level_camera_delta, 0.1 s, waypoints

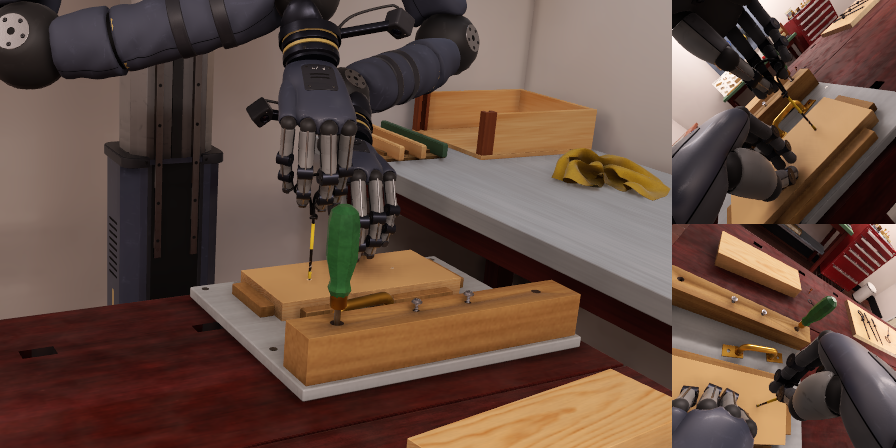R 11 276 1000, 1 100 1, 19 0 -98, 0, tips 13 48 121, 22 48 124, 7 54 127, -13 54 123, -28 49 109. L 32 353 1054, 6 92 -38, -15 38 91, 2, tips 16 -39 124, 21 -56 125, 4 -56 125, -13 -56 121, -28 -58 109. Base. Camera 391, 2 29 96, 100 -7 0

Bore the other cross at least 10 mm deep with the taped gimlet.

R500496499500497501500t501499500i500502500m502502500r500501500l500502500 L501508501501501500515t499515503i500500500m500500499l500500500 B500500500
